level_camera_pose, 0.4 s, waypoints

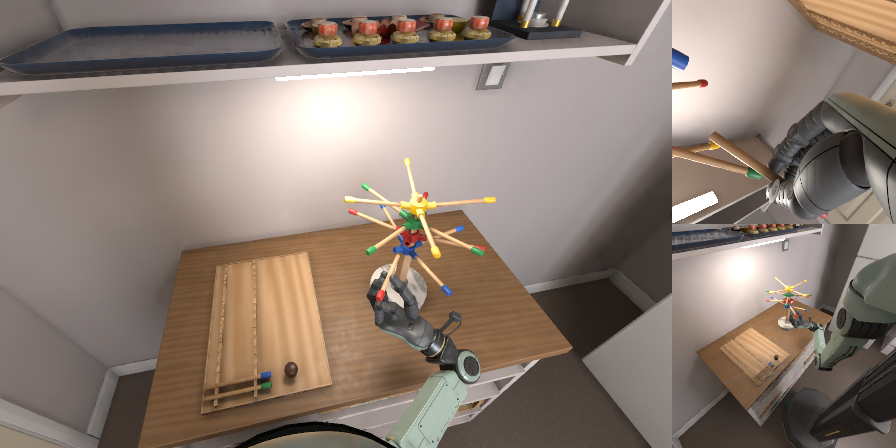R 118 552 401, -31 -90 30, -86 40 33, 5, tips 19 42 149, 30 66 150, 8 66 150, -14 51 67. Base. Head -11 43. Camera 821, 0 68 73, 100 0 0
R529638350469410530414540533005t500500500i500500500m500500500r500500500 B500500500 E500500

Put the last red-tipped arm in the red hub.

R536636357477408532412534533000t501513496i499495498m500495498
